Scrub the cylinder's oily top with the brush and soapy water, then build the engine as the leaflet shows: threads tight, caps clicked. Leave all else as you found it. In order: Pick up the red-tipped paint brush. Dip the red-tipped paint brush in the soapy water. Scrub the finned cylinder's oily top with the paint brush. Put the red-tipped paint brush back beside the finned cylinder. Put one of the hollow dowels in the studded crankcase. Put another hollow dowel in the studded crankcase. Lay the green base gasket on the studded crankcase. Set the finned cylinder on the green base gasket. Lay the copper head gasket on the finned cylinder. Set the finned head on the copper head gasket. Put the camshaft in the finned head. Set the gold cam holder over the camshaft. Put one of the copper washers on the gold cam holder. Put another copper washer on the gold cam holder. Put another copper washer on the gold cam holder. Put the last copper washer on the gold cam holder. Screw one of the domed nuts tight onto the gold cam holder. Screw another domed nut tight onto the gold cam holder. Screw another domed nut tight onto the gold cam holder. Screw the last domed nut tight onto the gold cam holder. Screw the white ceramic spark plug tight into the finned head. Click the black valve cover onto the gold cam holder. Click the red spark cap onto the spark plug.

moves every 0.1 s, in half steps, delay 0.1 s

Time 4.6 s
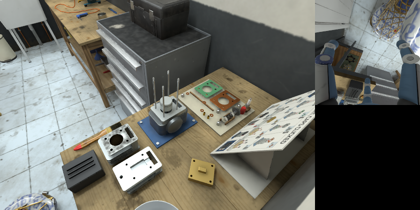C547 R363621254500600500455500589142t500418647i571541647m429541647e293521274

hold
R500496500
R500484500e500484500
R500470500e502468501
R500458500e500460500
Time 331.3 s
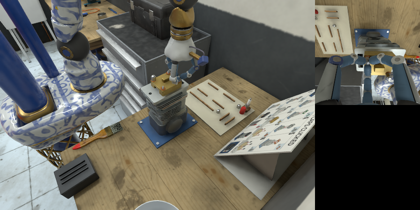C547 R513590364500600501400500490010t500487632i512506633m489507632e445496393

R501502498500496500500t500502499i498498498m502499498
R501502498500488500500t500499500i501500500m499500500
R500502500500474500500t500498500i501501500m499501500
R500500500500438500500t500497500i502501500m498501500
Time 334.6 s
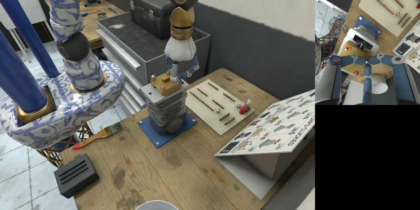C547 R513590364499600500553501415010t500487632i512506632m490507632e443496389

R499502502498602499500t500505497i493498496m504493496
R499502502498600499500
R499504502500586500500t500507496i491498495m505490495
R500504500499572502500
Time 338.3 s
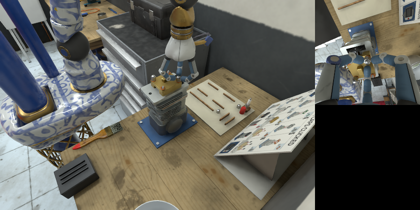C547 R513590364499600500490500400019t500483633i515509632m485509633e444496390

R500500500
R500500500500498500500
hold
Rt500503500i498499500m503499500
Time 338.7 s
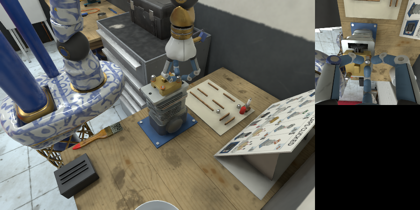C547 R513590364499600500513500401019t500483633i515509632m485509633e444496389

R500502500t500505500i496497500m504498500
R499504502500502500500m505498500
R500504500500506500500t500505500i496497500m504497500
R500502500500512500500t500499500i496498500m504497500
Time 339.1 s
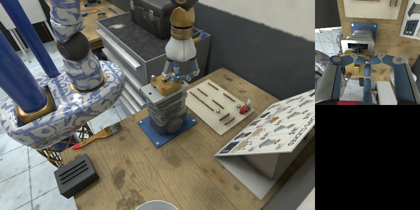C547 R513590364499600500512500401012t500487633i512507633m488507633e444496389

R500502500500530500500t500503498i495497497m505497497
R500504500500550500500
R500504500500554500500i495499496
R500502500500550500500i494499496m504496496
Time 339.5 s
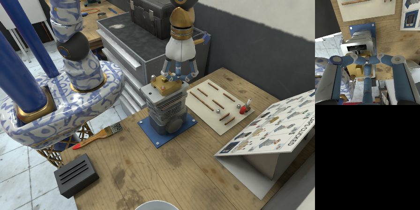C547 R513590364499600500490500401011t500487632i513505633m490507633e444496390

R501502498500544500500t500504497i492499495m505494495
R501504498500540500500t500505497i491498495m505493495
R500504500499538502500m506492494
R500504500499534502500t500506497i490498495
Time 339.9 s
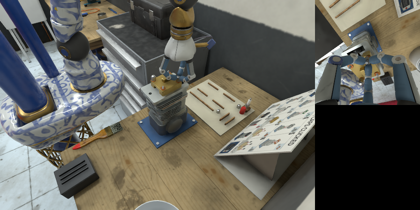C547 R513590364500600501458501409012t500487632i513505633m490509633e444496390

R500504500500522500500t500507496i489498493m507491493
hold
Rt500508496i488497493m508490492
Rt500508495i487497492m509489491
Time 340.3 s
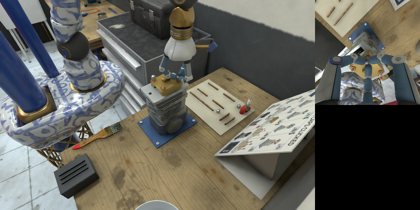C547 R513590364500600501443500418011t500487632i513505632m490508633e444496391

Rt500506496i490497494m508492493
Rt500502499i496499498m503497498
Rt500499500i501500500m499500500
Rt500498500i501501500m499501500
Rt500497500i502501500m498501500
R500502500t500497500i503502500m497502500
Ri503502500m497502500
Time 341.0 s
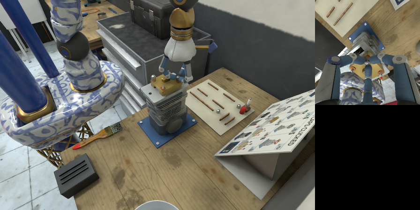C547 R513590364499600501443500418015t500484632i514506632m488509632e444496391

Rm497501500
Rt500499500i500501500m498500500
Ri499501500m499499500
Ri499501500m499499500
hold
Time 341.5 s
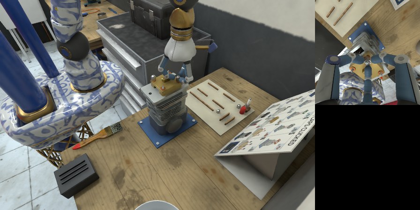C547 R513590364499600501443500418020t500482632i516508632m485510632e444496391

hold
R500480500t500499500i501501500m499500500
R502460501500496500500
R512454502500478500500
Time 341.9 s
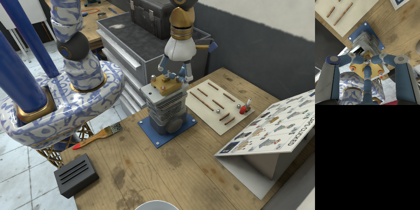C547 R514589364499600501443500418020t500482632i516509632m484509632e444496391

R526462506500458500500
R533484508500440500500
R537506510500430500500
R537520510500428500500
